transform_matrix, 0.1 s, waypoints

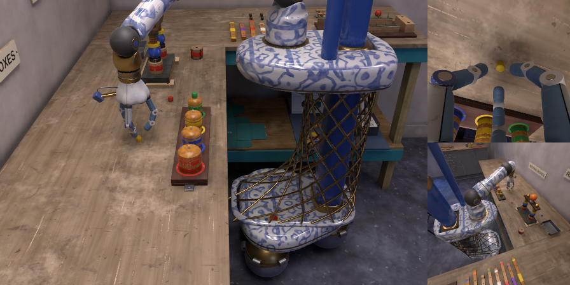R 512 422 887, -1 1 -100, -14 -99 -1, 37, tips 0 -26 146, 23 13 146, -23 13 146. Base. Camera 252 1452 1517, 4 -83 -55, -100 -3 -2
matrix: 0.990 -0.141 -0.006 0.512 -0.141 -0.990 0.008 0.422 -0.007 -0.007 -1.000 0.887; gripper: 0.037; thumb: 0.000 -0.026 0.146; index: 0.023 0.013 0.146; middle: -0.023 0.013 0.146
base: 0.000 0.000 0.000

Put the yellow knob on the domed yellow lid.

matrix: 0.990 -0.141 -0.006 0.513 -0.141 -0.990 0.008 0.418 -0.008 -0.007 -1.000 0.884; gripper: 0.023; thumb: 0.000 -0.018 0.143; index: 0.012 0.007 0.142; middle: -0.013 0.007 0.142
